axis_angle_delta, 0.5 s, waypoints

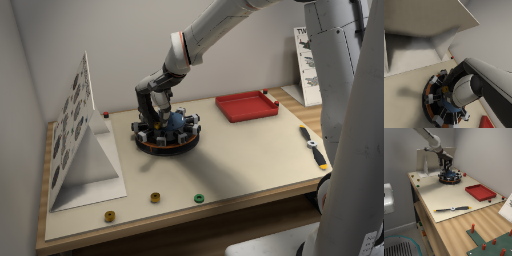R 659 213 100, 5 -8 -100, 86 51 0, 10, tips 14 51 175, 34 83 178, 7 80 177, -15 61 80, -31 59 72. Base. Camera -248 370 628, 82 -24 -52, -29 -96 -2

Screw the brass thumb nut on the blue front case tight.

position: -0.1 0.0 0.1; rotation: -0.70 0.33 -0.64 0.5; gripper: 1.2; thumb: 0.0 -0.1 0.0; index: 0.0 0.1 0.0; middle: 0.0 0.1 0.0; ring: 0.0 0.1 0.0; little: 0.1 0.0 0.0
base: 0.0 0.0 0.0
